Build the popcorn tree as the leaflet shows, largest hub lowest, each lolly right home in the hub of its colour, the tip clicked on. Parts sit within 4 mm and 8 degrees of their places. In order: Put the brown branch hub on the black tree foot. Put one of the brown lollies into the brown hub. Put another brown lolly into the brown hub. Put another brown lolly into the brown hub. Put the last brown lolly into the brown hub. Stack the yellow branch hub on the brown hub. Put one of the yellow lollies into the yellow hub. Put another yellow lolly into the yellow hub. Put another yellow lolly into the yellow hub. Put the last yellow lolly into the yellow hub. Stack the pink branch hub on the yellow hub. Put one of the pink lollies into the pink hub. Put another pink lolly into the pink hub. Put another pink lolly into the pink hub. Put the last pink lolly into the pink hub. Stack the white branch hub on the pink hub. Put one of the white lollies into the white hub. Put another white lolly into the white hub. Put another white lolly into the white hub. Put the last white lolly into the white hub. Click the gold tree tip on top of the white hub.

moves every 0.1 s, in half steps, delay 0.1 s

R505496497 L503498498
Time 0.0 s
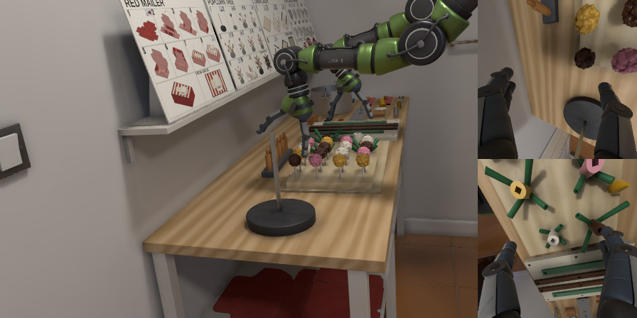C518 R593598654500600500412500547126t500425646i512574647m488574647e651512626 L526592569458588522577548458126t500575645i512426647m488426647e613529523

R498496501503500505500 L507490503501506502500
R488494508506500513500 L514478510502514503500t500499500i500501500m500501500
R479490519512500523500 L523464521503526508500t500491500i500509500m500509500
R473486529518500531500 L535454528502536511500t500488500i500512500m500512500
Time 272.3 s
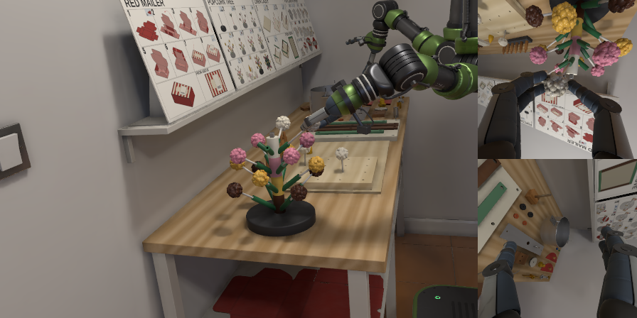C518 R622556741454552572473414544126t500425646i512574647m488574647e683554645 L541567508443551564427505432031t500523645i512476646m488476646e649554540

L503500501
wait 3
L494506502
L487512506
L479518509
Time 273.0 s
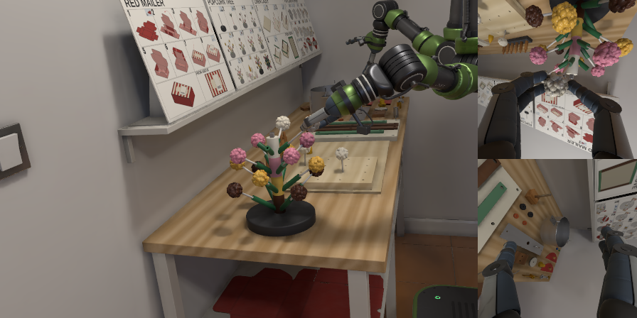C518 R622556741454552572473414544126t500425646i512574647m488574647e683554645 L541567508443551564427505432031t500523645i512476646m488476646e650554540

L478518510
L481518507
L484514505
L491510504
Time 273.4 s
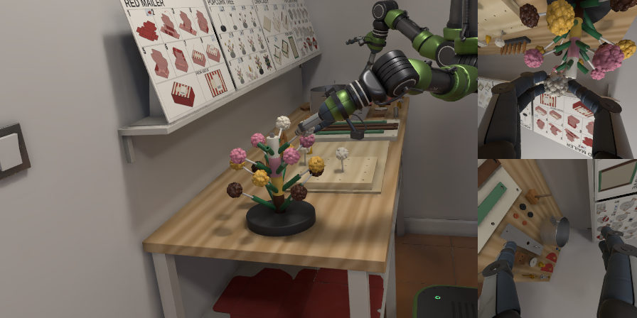C518 R622556741454552572473414544126t500425646i512574647m488574647e683554645 L537570509443551565427505432031t500523645i512476646m488476646e649554539

hold
hold
hold
hold
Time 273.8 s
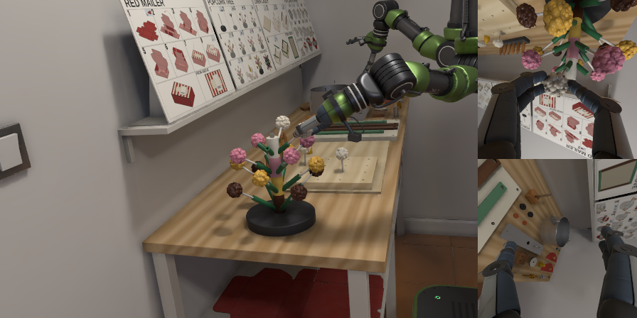C518 R622556741454551572473414544126t500425646i512574647m488574647e683554645 L537571510443550565427505432030t500523644i512476646m488476646e648554538

L498500501t500493498i500507498m500507498
L500498500t500498500i500502500m500502500
Lt500501500i500499500m500499500
L502500499t500502500i500498500m500498500
Lt500503500i500497500m500497500
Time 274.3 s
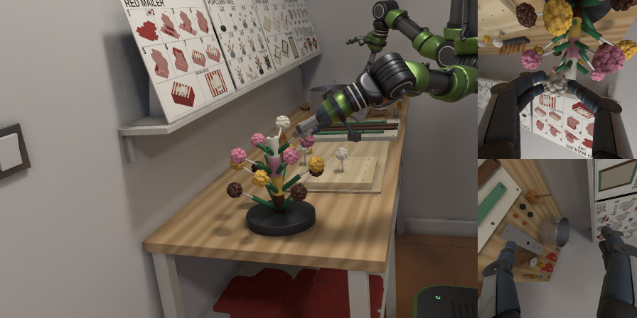C518 R622556741454552572473414544126t500425646i512574647m488574647e683554645 L536571510443551565427505432033t500524645i512474646m488474647e648554538

Lt500504500i500496500m500496500
Lt500507500i500495500m500495500
hold
Lt500504501
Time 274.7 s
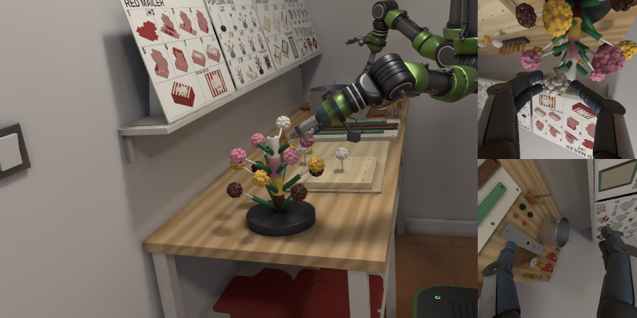C518 R622556741454552572473414544126t500425646i512574647m488574647e683554645 L536572510443551565427505432043t500530645i512470646m488470647e648554538

hold
L503494501
L507476496
L515456497499500498500t500502500i500498500m500498500
L527444520491502494500
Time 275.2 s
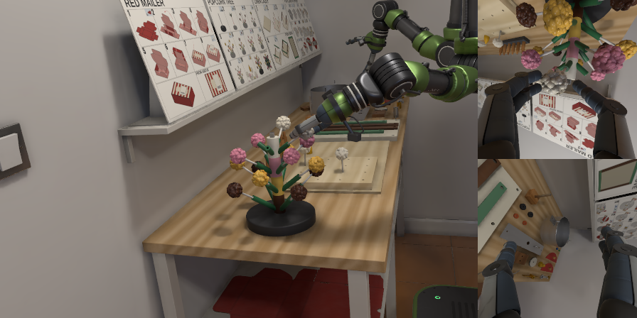C518 R622556741454552572473414544126t500425646i512574647m488574647e683554645 L536571510443551565427505432048t500533646i512468646m488468646e648554538

L541446552482502488500t500502500
L551462591473504480500
L559480617468506476500
L562498629465508472500
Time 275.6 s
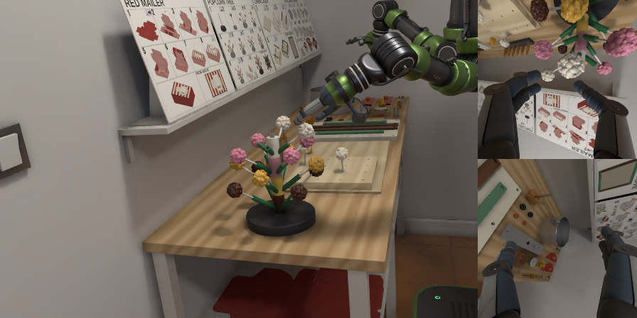C518 R622555741454552573473414544126t500425646i512574647m488574647e683554645 L541563515446558561427504432051t500535646i512467646m488467646e652554541

L562514634465508472500
L562528629465508472500
L561542627465506475500
L558554622465506475500
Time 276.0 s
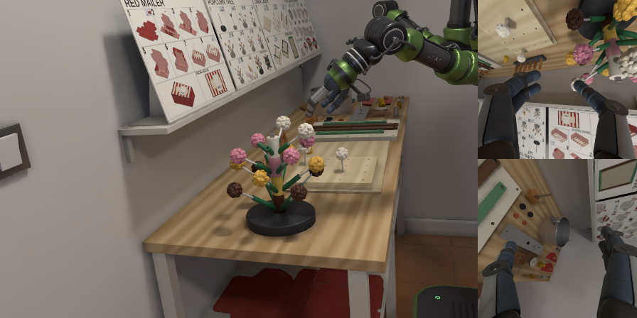C518 R622556741454552572473414544126t500425646i512574647m488574647e683554645 L550565535458576550425502434051t500535646i512466646m488467646e664553543

L555564619468506476500
L555574615469508477500
L553582611470508476500
L549590606471506478500
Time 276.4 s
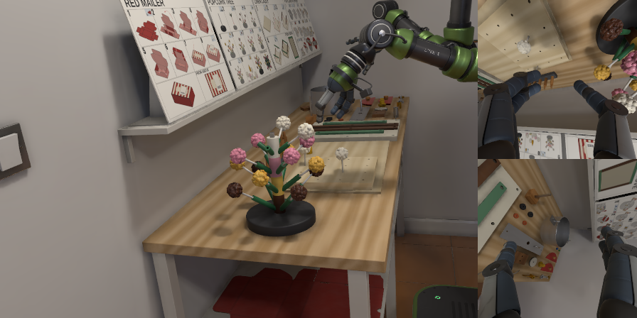C518 R622556741454552572473414544126t500425646i512574647m488574647e683554645 L559574553471588537423501436051t500535646i512466646m488467646e671551535

L546592601473506480500
L542590592474506481500
L538584580477506484500
L526572559485504488500
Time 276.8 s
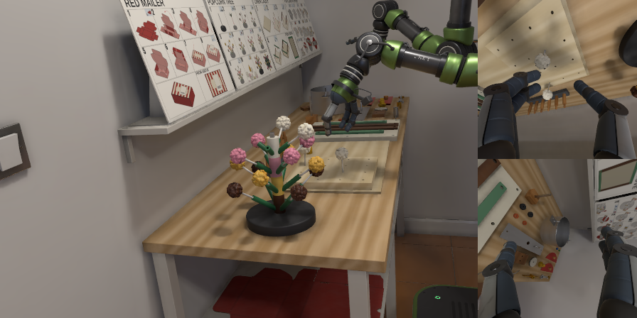C518 R622556741454552572473414544126t500425646i512574647m488574647e683554645 L566589569482596523421500439051t500535646i512466646m488467646e666552528

L517562537
L509546518
L506530506499500498500
hold
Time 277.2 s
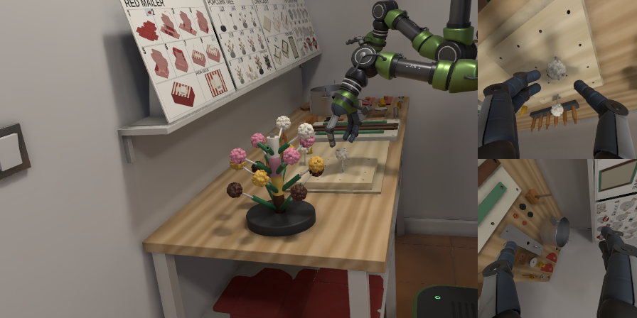C518 R622556741454552572473414544126t500425646i512574647m488574647e683554645 L570599577487598517420500440051t500535646i512466646m488467646e661553528

hold
L502502499
hold
hold
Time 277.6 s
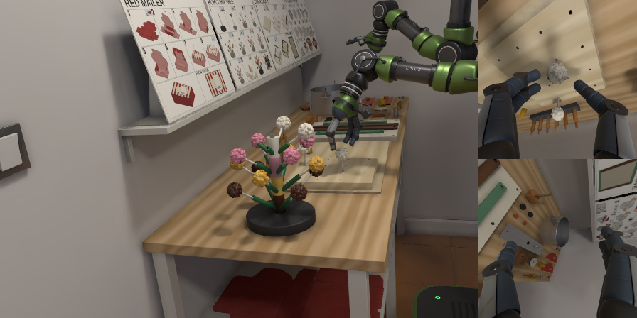C518 R622556741454552572473414544126t500425646i512574647m488574647e683554645 L570601577487598517420500440051t500535646i512466646m488467646e661553528

hold
L502514499
L500528500t500496500i500504500m500504500
L501542502t500497499i500502500m500502500
L499542503t500494499i500504500m500505500
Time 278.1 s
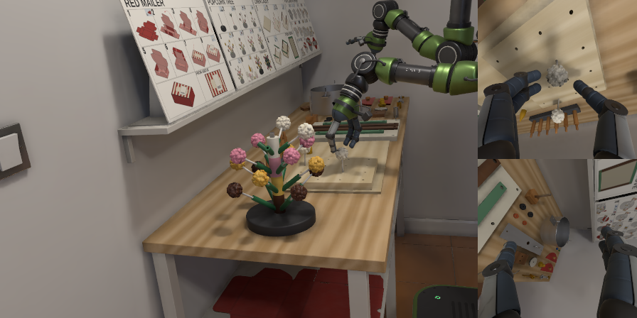C518 R622556741454552572473414544126t500425646i512574647m488574647e683554645 L570603577488598517420500440048t500533646i512468646m488468646e661553528

L501532502t500499500i500500501m500501500
Lt500496500i500503500m500503500
L502506499t500501501i500501500m500501500
Lt500497500i500504500m500504500
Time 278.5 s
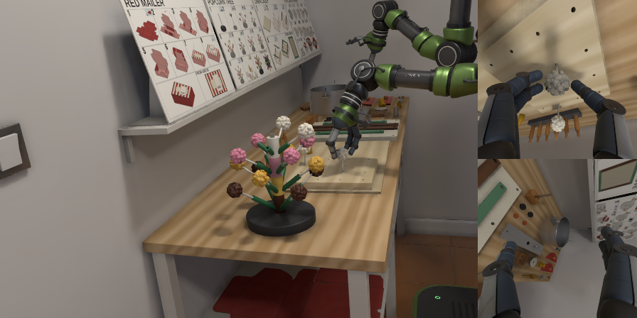C518 R622556741454552572473414544126t500425646i512574647m488574647e683554645 L570608577487598517420500440042t500529645i512470647m488471647e660553528

Lt500496500i500510500m500505500
Lt500495500m500505500
Lt500495500i500505500m500505500
Lt500501500i500499500m500505500
